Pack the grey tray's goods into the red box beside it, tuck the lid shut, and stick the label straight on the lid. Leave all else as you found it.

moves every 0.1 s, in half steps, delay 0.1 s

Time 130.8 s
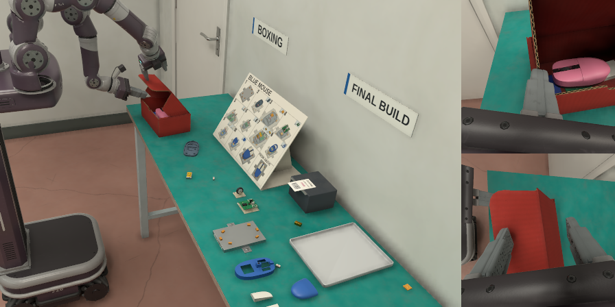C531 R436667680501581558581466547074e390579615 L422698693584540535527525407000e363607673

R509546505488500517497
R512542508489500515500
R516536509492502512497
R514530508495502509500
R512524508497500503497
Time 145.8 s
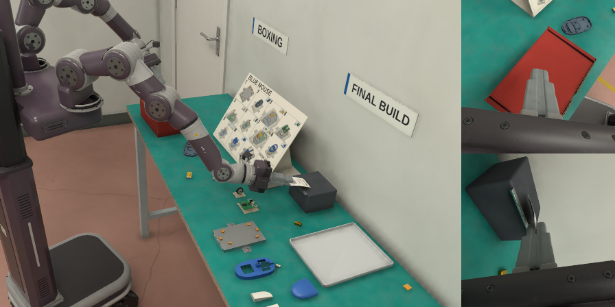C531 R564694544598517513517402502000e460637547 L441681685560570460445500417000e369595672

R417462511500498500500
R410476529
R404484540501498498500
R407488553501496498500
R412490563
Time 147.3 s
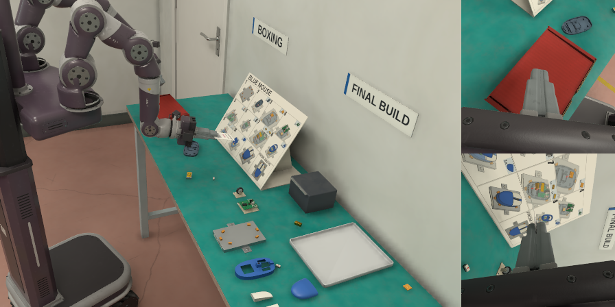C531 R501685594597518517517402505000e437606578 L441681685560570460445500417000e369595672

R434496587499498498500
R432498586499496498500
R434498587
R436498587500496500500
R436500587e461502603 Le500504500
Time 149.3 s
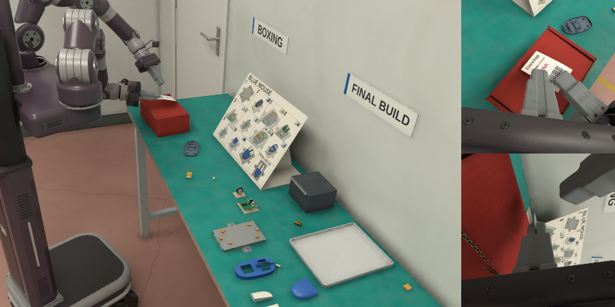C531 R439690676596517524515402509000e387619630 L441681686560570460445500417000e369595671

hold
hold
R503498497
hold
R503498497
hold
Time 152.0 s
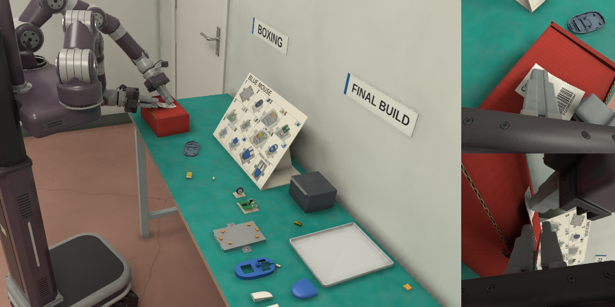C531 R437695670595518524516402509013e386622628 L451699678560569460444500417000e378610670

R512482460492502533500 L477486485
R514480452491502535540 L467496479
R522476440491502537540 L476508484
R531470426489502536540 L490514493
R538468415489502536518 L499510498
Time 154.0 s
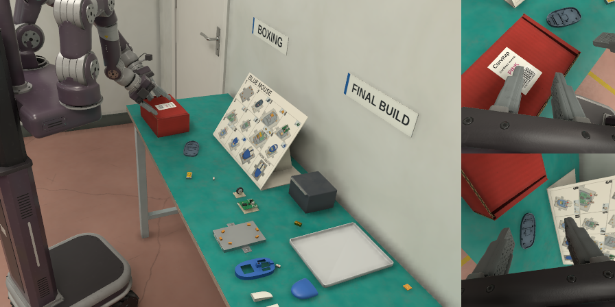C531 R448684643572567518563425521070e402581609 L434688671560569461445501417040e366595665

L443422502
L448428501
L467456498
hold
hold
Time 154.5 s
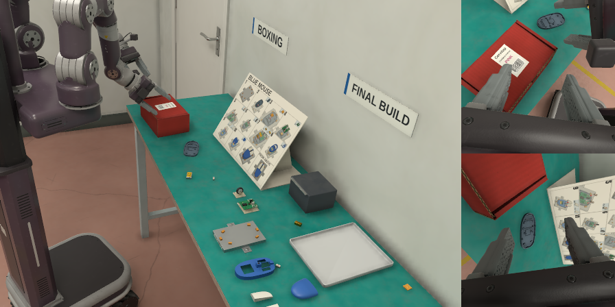C531 R447684643572567518563425521070e402581609 L421670672560570460445501417070e355580660

hold
hold
hold
R497498497
hold
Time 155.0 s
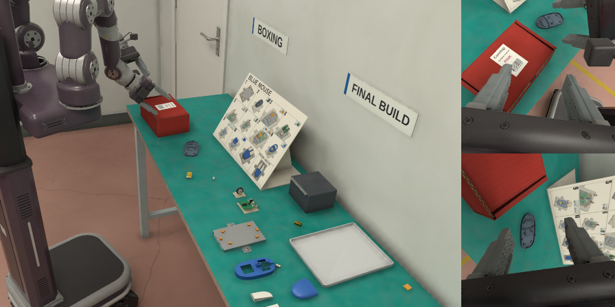C531 R448684643572567518563425521070e402581609 L421670672560570460444500417070e355580660

hold
hold
R493472475
R487446454
R487436446
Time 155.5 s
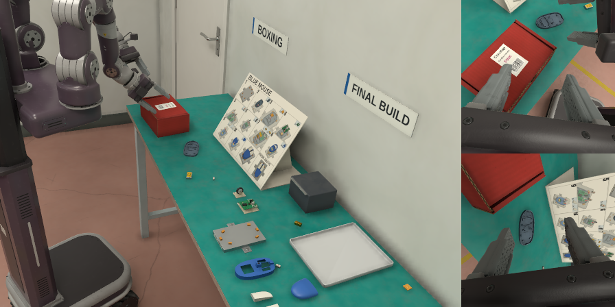C531 R446680640572567519563426521070e402578607 L421670672559570460444500417070e355580660

R490442449
R495466469
R499488489 L500498500
hold
R501498498
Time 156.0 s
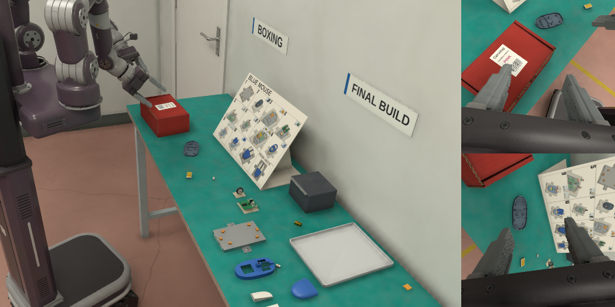C531 R445671632572567519563426521070e400568596 L421670672560570460444500417070e355580660

hold
hold
hold
hold
hold
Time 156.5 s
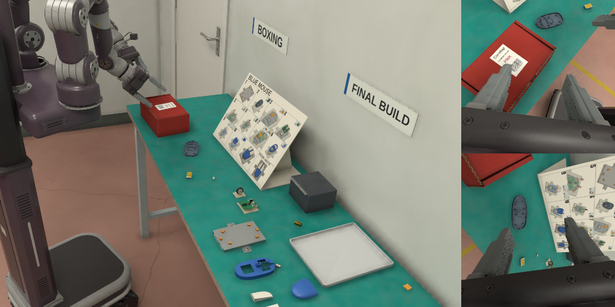C531 R445671632572567518563425521070e400568596 L421670672560570460444500417070e355579660

hold
hold
hold
hold
hold
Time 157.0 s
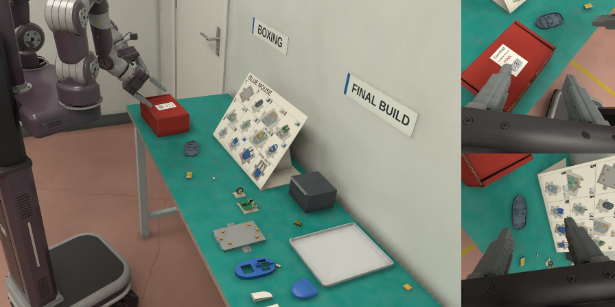C531 R445671632572567518563425521070e400568596 L421670672560570460444500417070e355580660

done
